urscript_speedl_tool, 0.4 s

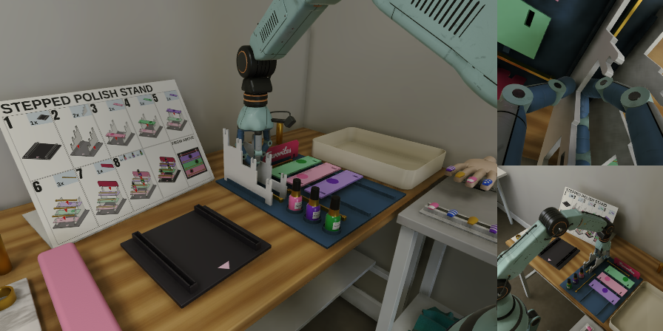R 19 318 764, 0 100 -1, -76 0 -65, 7, tips 0 -14 146, 8 6 145, -9 6 145. Base. Camera 393, 0 40 92, 100 -1 0

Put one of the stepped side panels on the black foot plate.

speedl(in_tool([0.000, 0.000, 0.000, 0.00, 0.00, 0.00]), a=5)
rq_move(203)
set_thumb([0.000, 0.057, -0.043])
set_index([-0.067, -0.037, -0.068])
set_middle([0.067, -0.038, -0.068])
set_base([0.000, 0.000, 0.000])
